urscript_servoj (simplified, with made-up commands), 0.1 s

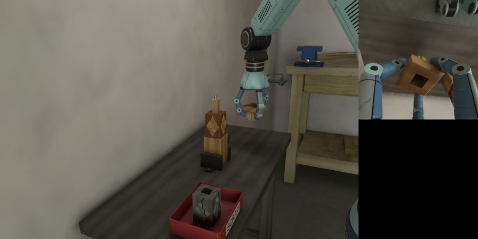R joints 50 19 105 10 50 -112, 286 -358 145, -1 0 -100, 57 82 -1, 50, tips 0 -33 146, 29 17 146, -28 16 146. Torso joints 168. Camera 233 638 469, 29 -90 -33, -95 -29 -5
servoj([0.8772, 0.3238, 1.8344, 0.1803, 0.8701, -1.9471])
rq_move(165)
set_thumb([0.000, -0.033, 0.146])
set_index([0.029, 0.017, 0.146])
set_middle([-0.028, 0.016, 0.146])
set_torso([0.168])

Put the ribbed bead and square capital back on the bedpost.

servoj([0.8885, 0.2581, 1.7644, 0.1651, 1.0134, -2.0003])
rq_move(191)
set_thumb([0.000, -0.021, 0.142])
set_index([0.012, 0.007, 0.140])
set_middle([-0.012, 0.007, 0.140])
